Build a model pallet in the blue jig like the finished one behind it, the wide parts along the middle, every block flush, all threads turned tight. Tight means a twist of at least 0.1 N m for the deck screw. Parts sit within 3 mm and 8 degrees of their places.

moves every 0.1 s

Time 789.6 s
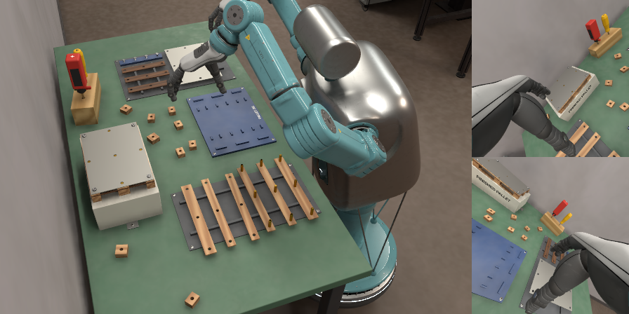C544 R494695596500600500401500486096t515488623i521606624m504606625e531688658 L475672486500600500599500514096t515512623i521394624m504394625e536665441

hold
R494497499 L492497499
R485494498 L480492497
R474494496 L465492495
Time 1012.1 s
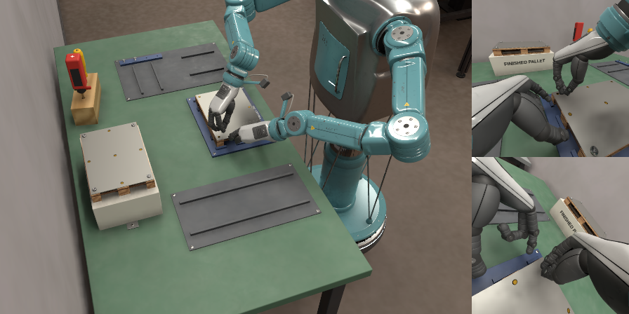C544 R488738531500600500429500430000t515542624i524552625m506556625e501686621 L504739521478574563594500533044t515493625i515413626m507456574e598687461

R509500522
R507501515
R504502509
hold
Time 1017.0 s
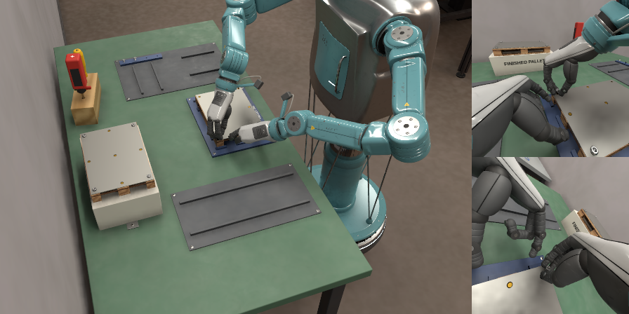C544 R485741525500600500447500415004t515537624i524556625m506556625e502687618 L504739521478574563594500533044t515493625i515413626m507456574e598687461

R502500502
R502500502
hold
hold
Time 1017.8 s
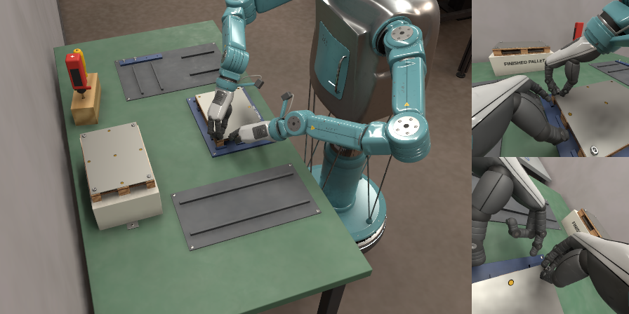C544 R485741525500600500447500415004t515537624i524556625m506556625e502687619 L504739521478574563594500533044t515493625i515413626m507456574e598687461

R497500499
hold
hold
hold
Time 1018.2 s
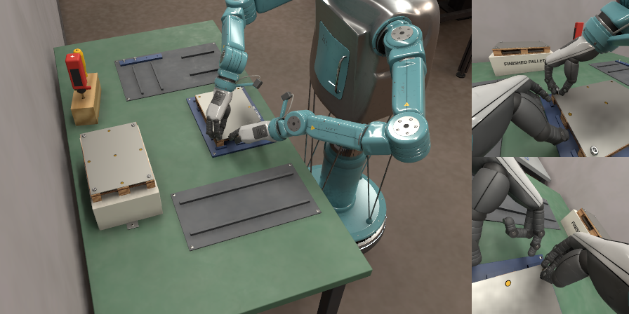C544 R485741525500600500447500415004t515537624i524556625m506556625e502687619 L504739521478574563594500533044t515493625i515413626m507456574e598687461

Rt500498500i500502500m500502500
hold
hold
hold
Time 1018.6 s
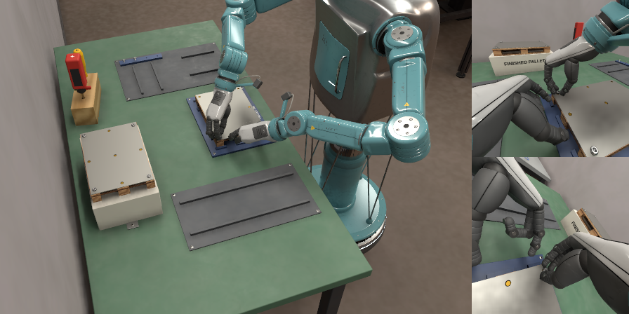C544 R485741525500600500447500415007t515535624i524558625m507558625e502687619 L504739521478574563594500533044t515493625i515413626m507456574e598687461

hold
hold
Rt500494500i500506500m500506500
Rt500491500i500509500m500509500
R500499500
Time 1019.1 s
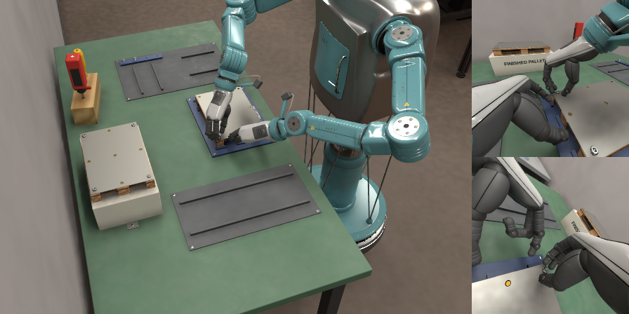C544 R485741525500600500447500415020t515529624i524565625m507565625e502687619 L504739521478574563594500533044t515493625i515413626m507456574e598687461

hold
hold
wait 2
R500499500
R499491501
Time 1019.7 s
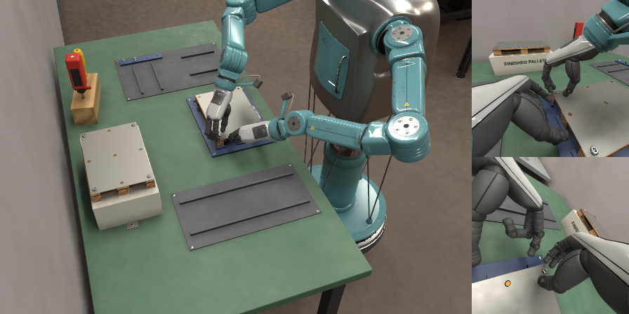C544 R485740525500600500447500415025t515527624i524567625m507567625e502687619 L504739521478574563594500533044t515493625i515413626m507456574e598687461

R498478502e496485503
R491473512500503500500
R479477529500506499500
R469486543500509499500
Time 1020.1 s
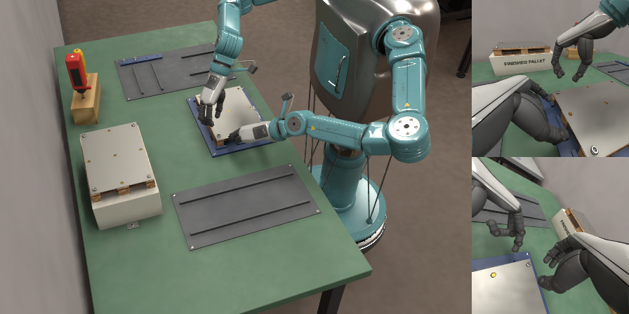C544 R479730533500600500443500418025t515527624i524567625m507567625e499682624 L504739521478574563594500533044t515493625i515413626m507456574e598687461

R465493549500511500500
R464498550500512500500e492496542
R464500550500513500500
R464501550500514500500
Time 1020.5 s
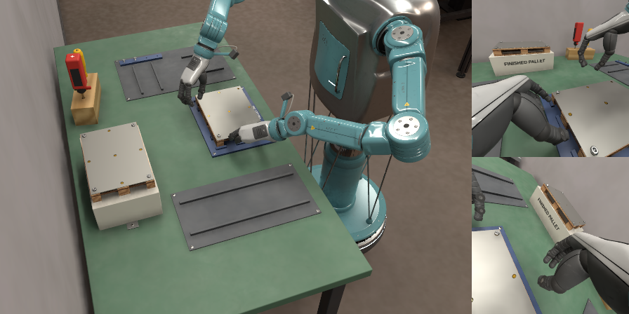C544 R464729555500600499429499430025t515527624i524567625m507567625e495680642 L504739521478574563594500533044t515493625i515413626m507456574e598687461

R464503551500515500500
R464504551501516500500
R464504550501517500500e502497528
R464503550500517500500e502496525
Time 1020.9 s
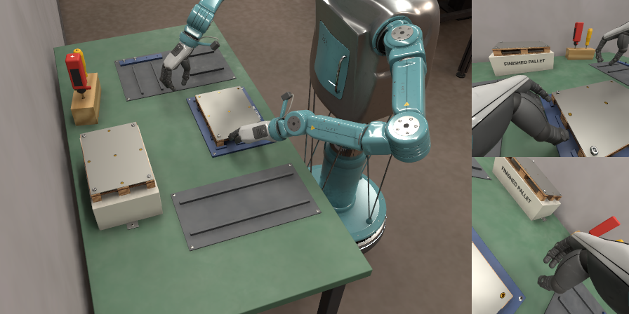C544 R448731576500600500414500449025t515527624i524567625m507567625e495681656 L504739521478574563594500533044t515493625i515413626m507456574e598687461

R464503550500517500500e503498524
R464504550500517500500e504501521
R464503550501517500500e504500517
R464503550501517500500e504499514
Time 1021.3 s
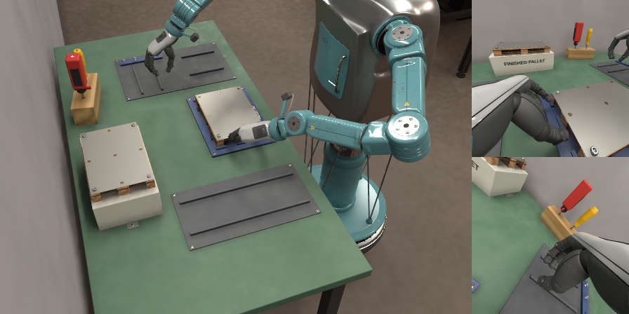C544 R433732598500600500404500472025t515527624i524567625m507567625e497680665 L504739521478574563594500533044t515493625i515413626m507456574e598687461

R464503550500516500500e503500511
R464504550500515500500e502500508
R464505550500514501500
R464506550501513501500
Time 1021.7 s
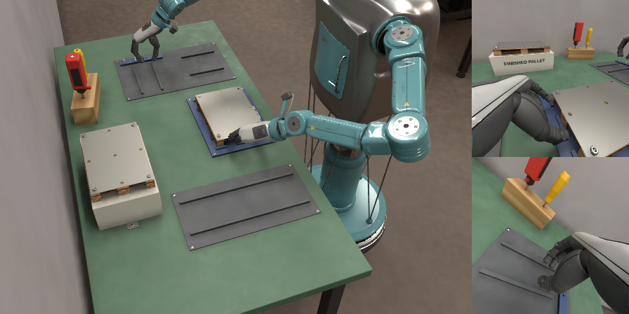C544 R418734619500600500400500493025t515527624i524567625m507567625e498681669 L504740521478574563594500533044t515493625i515413626m507456574e598687461

R465508549501512500500
R469510543500510500500
R474513536500508501500
R481516526500506501500
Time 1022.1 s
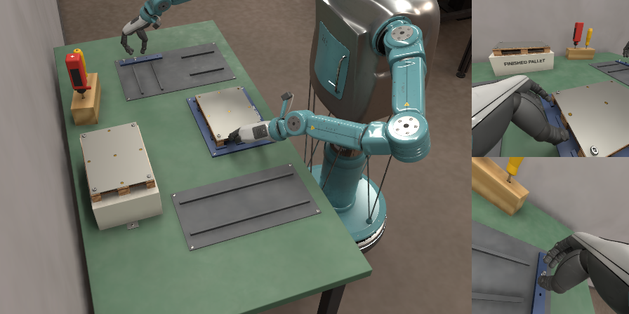C544 R406739637501600500400501507025t515527624i524567625m507567625e497683664 L504739521478574563594500533044t515493625i515413626m507456574e598687461

R488518515501504501500
R495516507
R498508502
hold
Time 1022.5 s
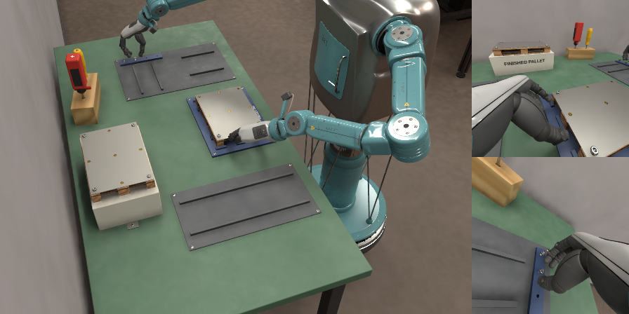C544 R404744640500600500400500510025t515527624i524567625m507567625e497686659 L504739521478574563594500533044t515493625i515413626m507456574e598687461

hold
R500500500
R500503500t500505500i500496500m500495500
R499509500
R499510499i500496500m500495500
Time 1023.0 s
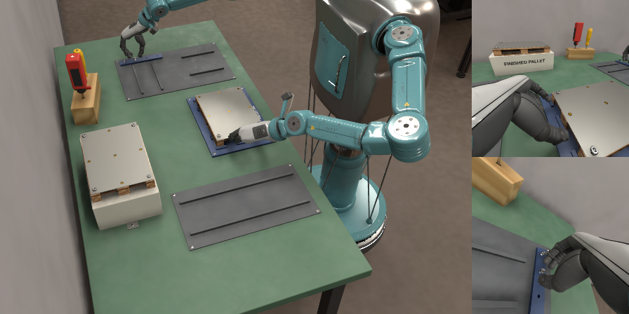C544 R403745640500600500400500510019t515530624i524564625m507564625e497686658 L504739521478574563594500533044t515493625i515413626m507456574e598687461

R500507499t500504500i500496500m500495500
R500503500i500496500m500495500
Rt500503500i500496500m500495500
Rt500504500i500495500m500495500
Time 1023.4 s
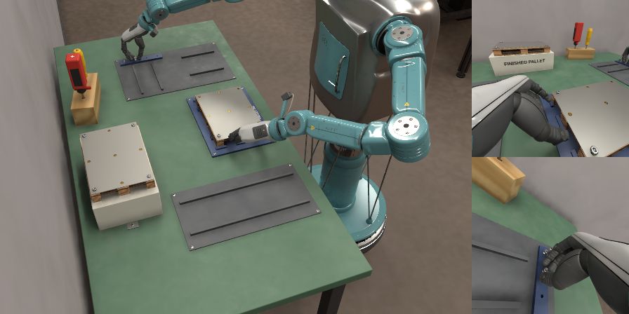C544 R403747640500600500400500510010t515534624i524560625m507558625e497687657 L504739521478574563594500533044t515493625i515413626m507456574e598687461

Ri500495500m500495500
Rt500504500i500495500m500495500
Rt500499500i500495500m500495500
Rt500502499i500499499m500499499
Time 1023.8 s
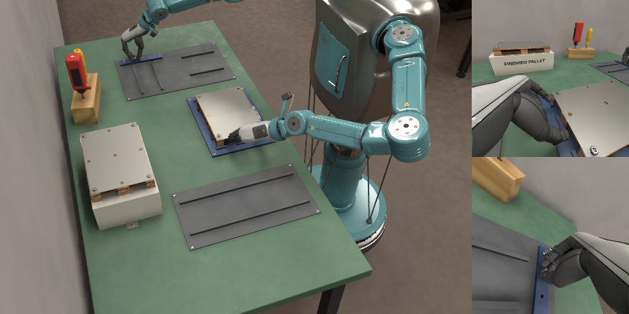C544 R403747639500600500400500510004t515535625i524555626m507553626e497687657 L504739521478574563594500533044t515493625i515413626m507456574e598687461

Rt501507498i499498499m499498498
Rt501509498
Ri499497499m500498499
Ri499495498
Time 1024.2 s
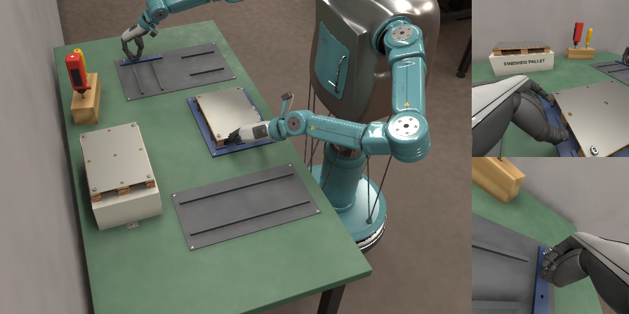C544 R403747639500600500400500510001t515538624i524556626m506553625e497687657 L504739521478574563594500533044t515493625i515413626m507456574e598687461

Rt500503499i499496499
Rm500499500
R500499500
R500497500
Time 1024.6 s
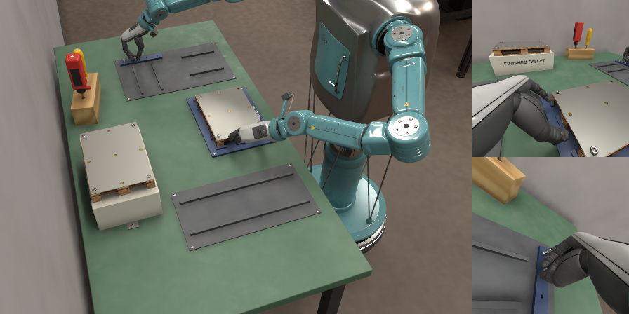C544 R403747639500600500400500510002t515537624i524556626m506553625e497687657 L504739521478574563594500533044t515493625i515413626m507456574e598687461

R499495500
R500493500
R504488497499499500500
R511480494500497500500e503488525
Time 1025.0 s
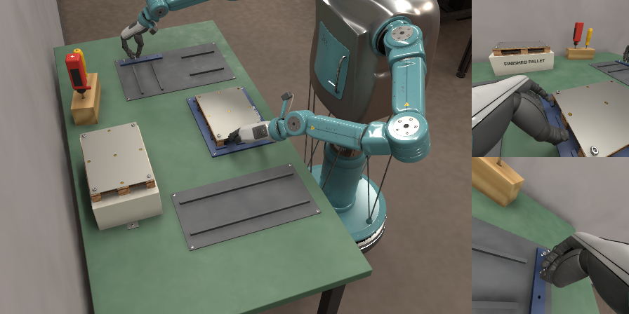C544 R404744639500600500400500509002t515537624i524556626m506553625e497686660 L504740521478574563594500533044t515493625i515413626m507456574e598687461

R522476488500493500500
R536480481500488499500
R547486476500485499500t501506498i499495498m500498499
R553488472500482500500
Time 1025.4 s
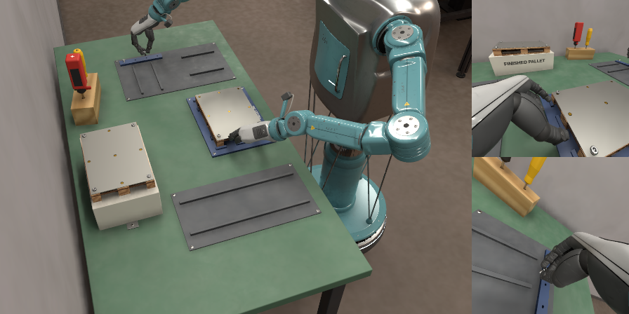C544 R417735632500600501400500494002t515537624i524555626m506552625e501681676 L504740521478574563594500533044t515493625i515413626m507456574e598687461

R556490470499478499500t501507498
R558493469499476499500e512495525
R558495468500474499500e510494519
R558495468500473499500
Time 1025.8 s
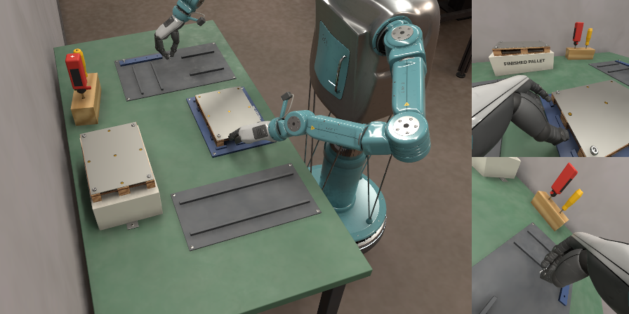C544 R441732619499600500408499461001t515538624i524555626m506552625e506680688 L504740521478574563594500533044t515493625i515413626m507456574e598687461

R558495468500473499500
R558495468500473499500
R557495468500473499500
R557496468499474499500
